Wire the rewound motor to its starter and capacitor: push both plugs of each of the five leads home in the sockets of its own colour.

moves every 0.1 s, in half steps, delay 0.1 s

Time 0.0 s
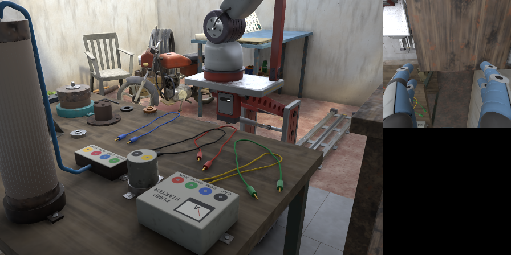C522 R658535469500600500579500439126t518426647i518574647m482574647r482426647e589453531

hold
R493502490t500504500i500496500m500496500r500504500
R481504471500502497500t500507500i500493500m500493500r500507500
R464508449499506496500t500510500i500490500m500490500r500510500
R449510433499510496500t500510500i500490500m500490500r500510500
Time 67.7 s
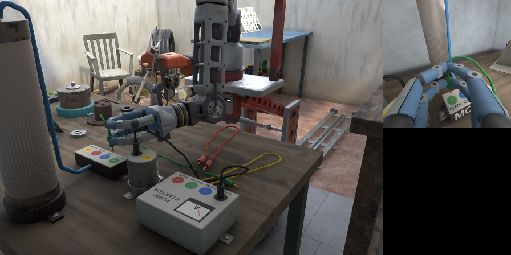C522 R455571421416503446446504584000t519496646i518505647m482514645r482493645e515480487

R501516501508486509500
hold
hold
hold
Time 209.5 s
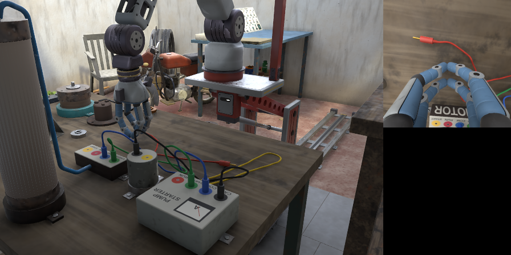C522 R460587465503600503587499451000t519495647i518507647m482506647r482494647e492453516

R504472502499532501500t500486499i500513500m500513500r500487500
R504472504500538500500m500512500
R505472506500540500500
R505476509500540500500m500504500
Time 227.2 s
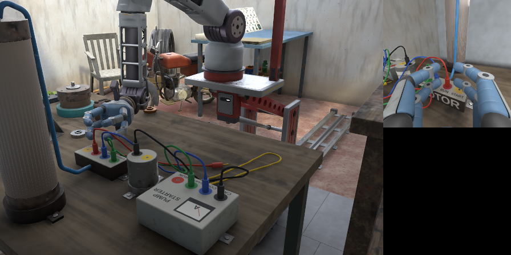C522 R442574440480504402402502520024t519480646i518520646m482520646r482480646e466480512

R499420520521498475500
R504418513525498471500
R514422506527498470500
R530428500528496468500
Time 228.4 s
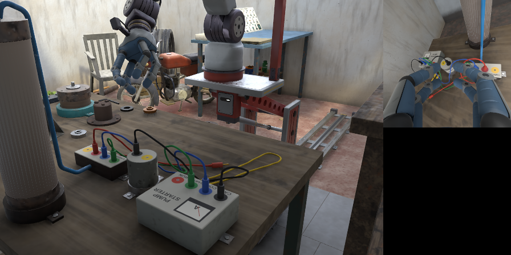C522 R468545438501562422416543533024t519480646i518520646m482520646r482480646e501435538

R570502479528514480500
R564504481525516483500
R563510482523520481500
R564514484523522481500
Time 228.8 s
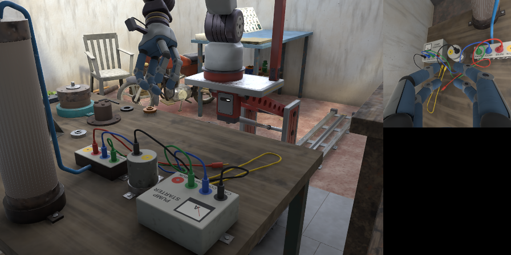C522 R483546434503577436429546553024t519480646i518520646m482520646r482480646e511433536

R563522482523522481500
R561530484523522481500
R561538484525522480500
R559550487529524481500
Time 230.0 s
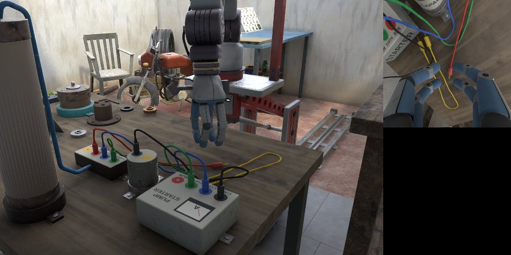C522 R509581428501600490477509597024t519480646i518520646m482520646r482480646e520455504

R501538499519518509500
R500518500508510506500
R500506500503504503500
hold
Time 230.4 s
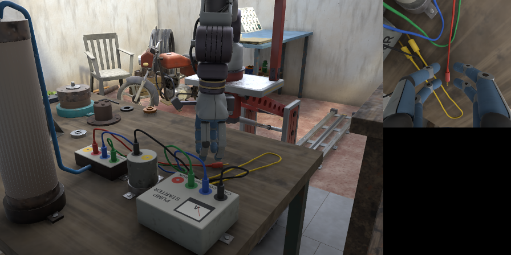C522 R509586428496600499485500599024t519480646i518520646m482520646r482480646e521461499

hold
hold
R501518501500502497500
R503536503t500501500i500499500m500499500r500501500
R501542501t500504500i500496500m500496500r500504500
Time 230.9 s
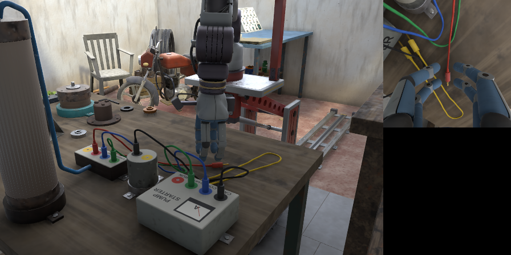C522 R509589428497600500486500599024t519480646i518520646m482520646r482480646e521463497

R501530501500502500500
R500520500t500504500i500496500m500496500r500504500
R500510500t500504500i500496500m500495500r500504500
Rt500504500i500496500r500504500
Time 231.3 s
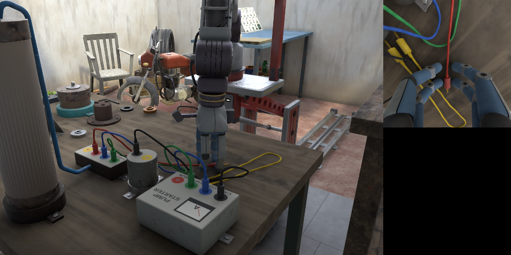C522 R510594428497600500487500599016t519484646i518516646m482517646r482484646e521465496

Rt500504500i500496500r500504500
Rt500504500i500496500m500496500r500504500
Rt500504500i500496500m500496500r500504500
Rt500504500i500496500m500496500r500504500
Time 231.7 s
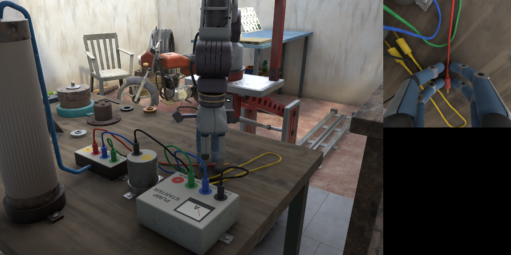C522 R510594428497600500487500599007t519489646i518512646m482514646r482487646e521465496

Rt500504500i500496500m500501500r500499500
Rt500504500i500495500m500501500r500499500
Rt500504500i500495500
Rt500505500i500494500
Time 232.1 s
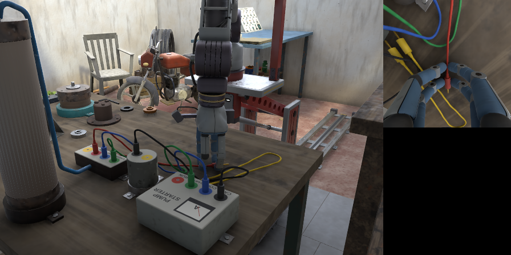C522 R510594428497600500487500599001t519492647i518509647m482514646r482487646e521465496

Rt500506499i500493499
Rt500505497i500492496m500494498r500506498
Rt500512494i500483491m500485494r500516494
Rt500518490i500475486m500477489r500523489
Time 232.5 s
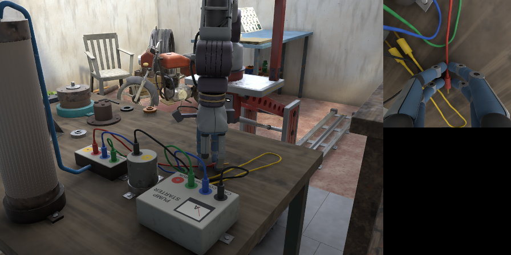C522 R510594428497600500487500599000t519492647i518508648m482513646r482488646e521465496

Rt500519491i500473486m500477490r500523489
hold
Rm500478490
R499502501m500478489
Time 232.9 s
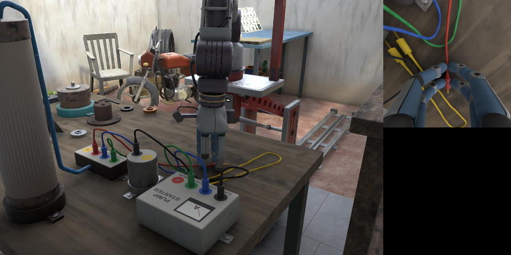C522 R510594428497600500487500599000t519493647i518509647m482512646r482489646e521465496

R500492500
R501478501497498500500
R501458499493494501500
R500448500486488502500
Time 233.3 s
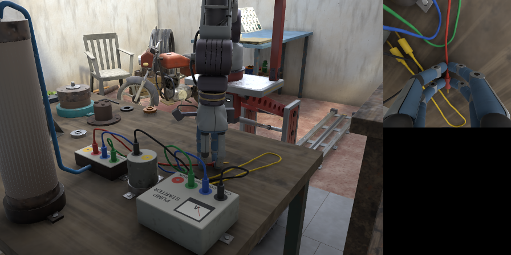C522 R510591428497600498486501599000t519493647i518508648m482512646r482489646e521462498

R499444499476482503500
R499444499472476505500
R497444497470476506500
R497444494470476506500
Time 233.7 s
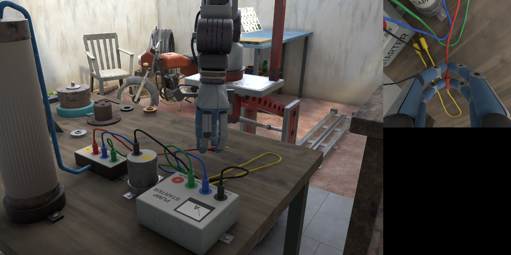C522 R510580427495598481473517595000t519493647i518508648m482512646r482489646e522451508

R496442493469476507500
R495444491468478510500
R492446488470480512500
R492450486471480513500
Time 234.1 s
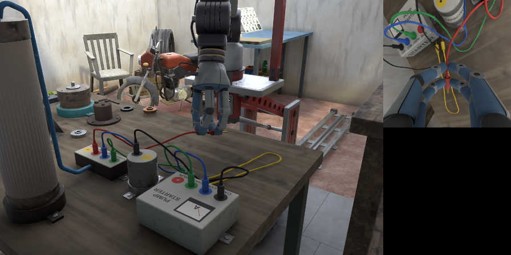C522 R509568425494591459456534583000t519493647i518508648m482512646r482489646e523442517

R492456483473482515500
R492460483474484513500
R491468481478488512500
R491478484483490511500
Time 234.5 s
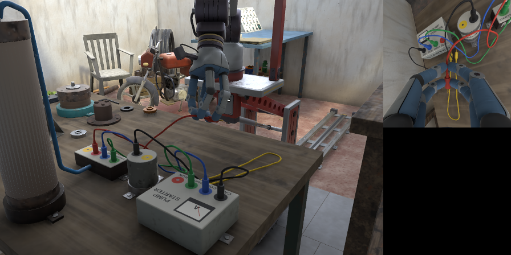C522 R507558421491581442443543570000t519493647i518508648m482512646r482489646e523439522

R492482483484492509500
R492482486486492508500
R488482478483492514500
R483480470478490520500
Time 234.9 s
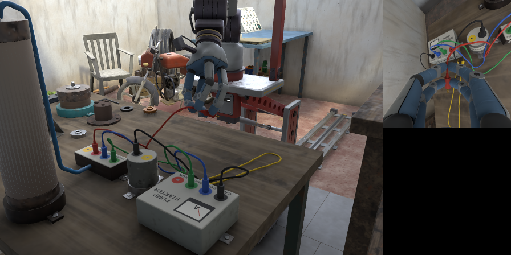C522 R505554417489574433436546561000t519493647i518508648m482512646r482489646e522439523

R480484461474490525500
R477490458474490527500
R479498457475490529500
R478502455475492529500
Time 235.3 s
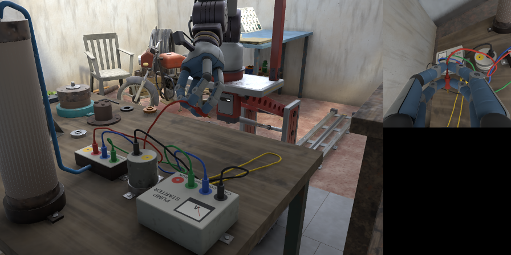C522 R500551409483558421423543548000t519493647i518508648m482512646r482489646e521442518

R479508457475492529500
R480514458475494532500
R480520461475494532500
R482528463476496533500
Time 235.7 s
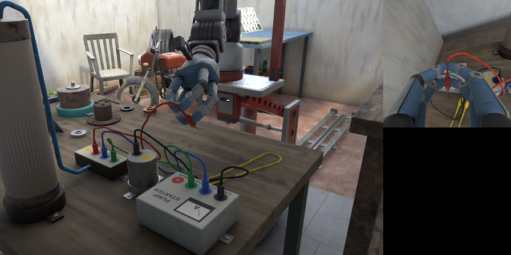C522 R496552400476539411413532537000t519493647i518508648m482512646r482489646e520451508

R484536468478496532500
R491544476478496532500
R494550484478494532500
R497556491476494533500
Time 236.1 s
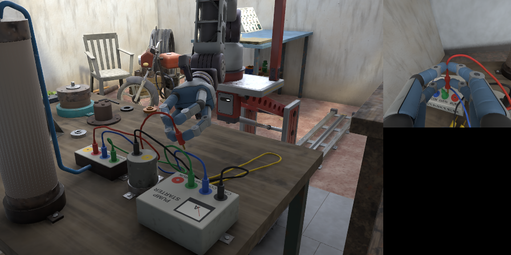C522 R493559394473519406406516530000t519493647i518508648m482512646r482489646e517466496

R499550496478496529500
R501542501479498525500
R503524503485498516500
R501512501493498507500
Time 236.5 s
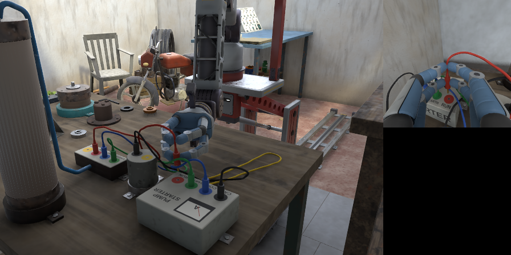C522 R493567393473502404404503527000t519493647i518508648m482512646r482489646e516478488

R500500500
hold
R500500500
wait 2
R507500507
R511502515
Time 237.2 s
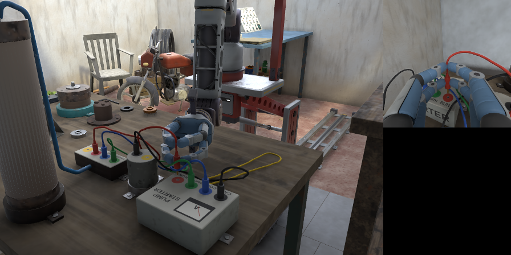C522 R493569393474498403403500526000t519493647i518508648m482512646r482489646e515481487

R515502519
R514502517
R516500518
R514502517
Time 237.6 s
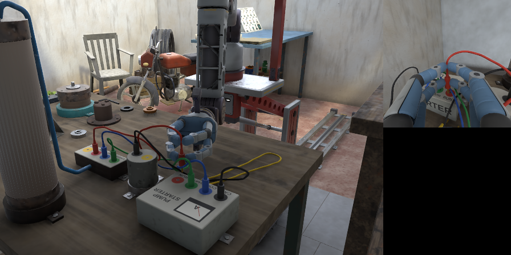C522 R496569397474498403403500526000t519493648i518508648m482512646r482489646e517480487

R510502510
hold
R501500501
hold
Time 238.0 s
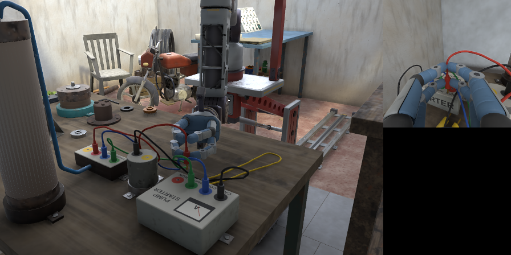C522 R497569399474498403403500526000t519493648i518508648m482512646r482489646e518480487

hold
hold
R500506500
R500512500
R497510494
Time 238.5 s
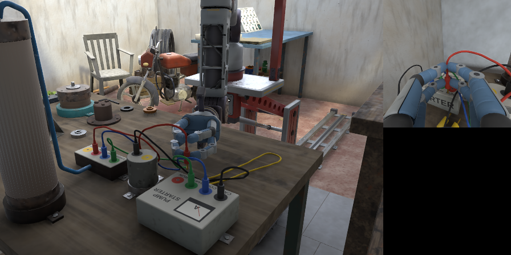C522 R497570399474498403403500526000t519493648i518508648m482512646r482489646e518481487

R492504488
R489500485
R488500487
R489500485
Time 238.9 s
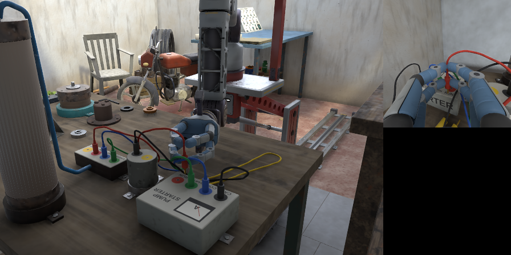C522 R496571397474498403403500526000t519493648i518508648m482512646r482489646e517482486

R489500485
R489498485
R488500487
hold
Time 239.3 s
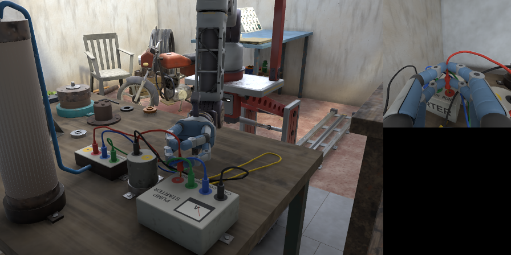C522 R494570394474498403403500526000t519493648i518508648m482511646r482489646e516483486

R497500497
hold
hold
hold
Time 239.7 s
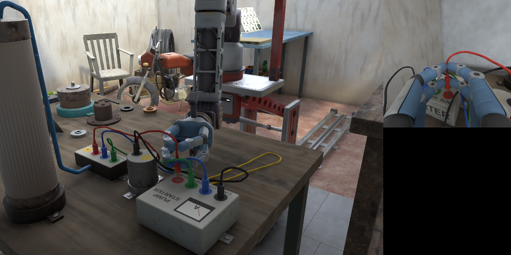C522 R493570393474498403403500526000t519493648i518508648m482511646r482489646e515483486

Rt500527484i500463475m500467480r500533480
R497502500t500534476i500454462m500457468r500543468
R497506500t500535475i500453461m500457467r500544467
R500510500m500457467
R500512500r500543467
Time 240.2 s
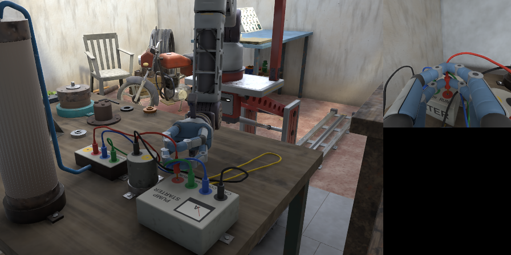C522 R493572393474498403403500526000t519496646i518504646m482510645r482490646e515484486

R500514500
R499516501
R500522503
R500528503
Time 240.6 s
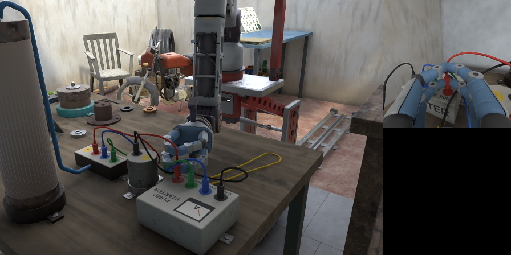C522 R493574393474497403403501526000t519496646i518505646m482510645r482490646e515486485

R501530501
R500536503
R500542503
R500534503
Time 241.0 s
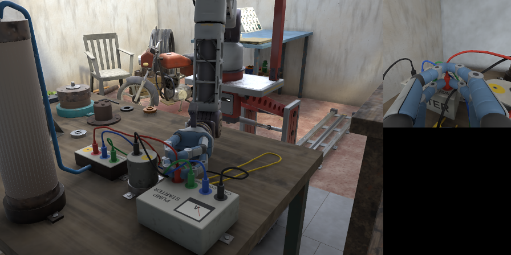C522 R493576394474495403403501526000t519496646i518505646m482510645r482490646e515489483

hold
hold
hold
hold
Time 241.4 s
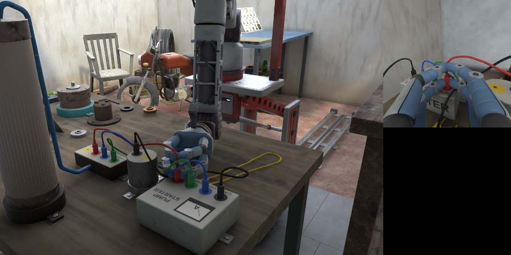C522 R493576394474495404403501526000t519496646i518505646m482510645r482490646e515490483

R500520500
R500508500
R500500500
R500498500
R500498500
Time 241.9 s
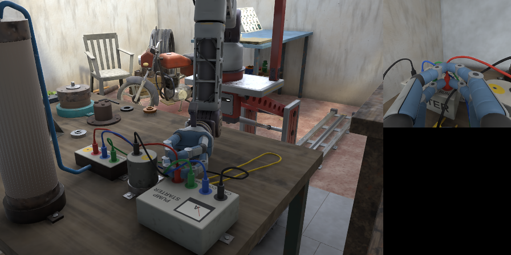C522 R493576394474497403403501526000t519496646i518505646m482510645r482490646e515488484

R500498500
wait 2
R500502500
R500508500t500531477i500457464m500458468
Rt500522485i500468476m500467479r500533478
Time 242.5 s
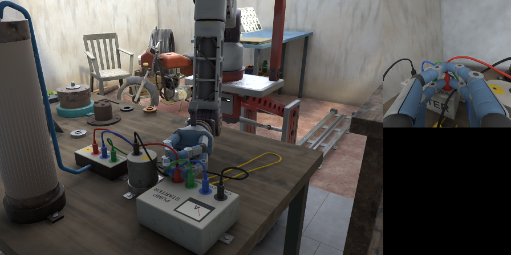C522 R493576394474498403403501526000t519496646i518505646m482510645r482490646e515488484

Rt500501496i500493494m500490495r500511494
Rt500486500i500513500m500507500r500493500
Rt500484501i500516501m500510501r500490501
Rt500486502i500518502m500511501r500489501
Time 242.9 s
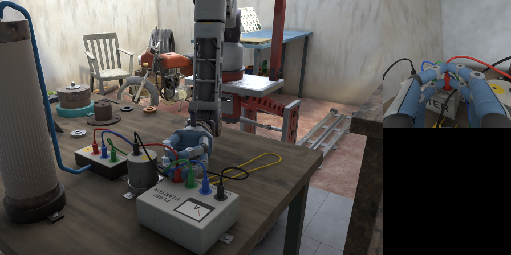C522 R493576394474497403403501526003t519489645i518508644m482513645r482487645e515488484

Rt500494501i500510502m500511502r500493501
Ri500503501m500509502r500498501
Ri500499500m500508501r500501500
R497500500m500507501
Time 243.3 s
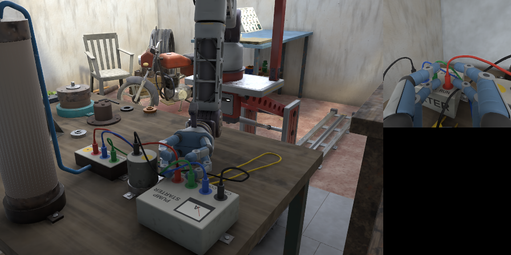C522 R493577394474498403403500526026t519479647i518522647m482520646r482479647e515488484

Rm500506501
hold
R501498501m500505502
R502496511503500500500m500504502
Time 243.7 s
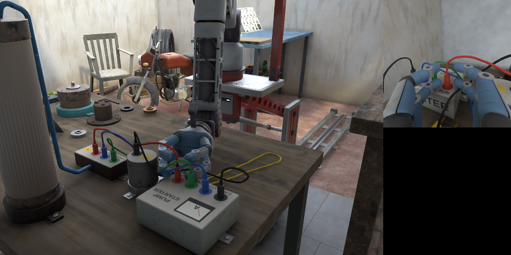C522 R493576394474498403403500526025t519479647i518520646m482522646r482480647e515488484

R505492520
R506486527504500499500m500502501
R506482527506498500500m500501500
R508476526513496505500m500498500
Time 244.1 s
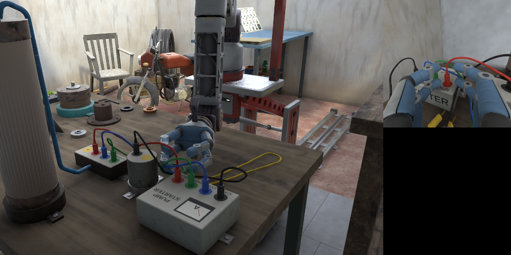C522 R494574399475501403403500525025t519479647i518520646m482524648r482480647e515482486

R508472520519494512500m500496499
R508466517523492519500
R507466513527488524500m500497499
R507464510529486525500
